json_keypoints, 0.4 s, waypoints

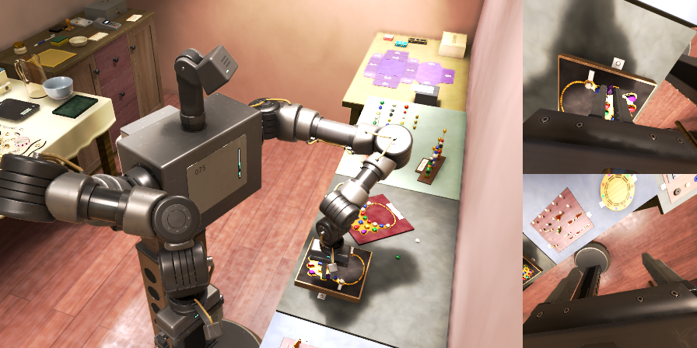R 446 -382 404, 0 0 -100, 0 -100 0, 110. L 386 190 70, -3 8 -100, -91 -41 0, 13. Camera 898 -715 1206, -52 61 -60, 75 66 0
{"right": {"points": [446.3, -382.1, 523.7, 446.3, -317.0, 403.7, 446.3, -447.0, 403.7]}, "left": {"points": [389.6, 180.7, 189.7, 371.0, 183.1, 70.0, 401.3, 196.6, 70.2]}}

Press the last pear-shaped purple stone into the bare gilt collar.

{"right": {"points": [446.4, -382.2, 523.6, 446.5, -317.1, 403.6, 446.2, -447.1, 403.6]}, "left": {"points": [350.5, 236.9, 196.2, 335.8, 233.0, 76.8, 345.4, 250.8, 76.7]}}
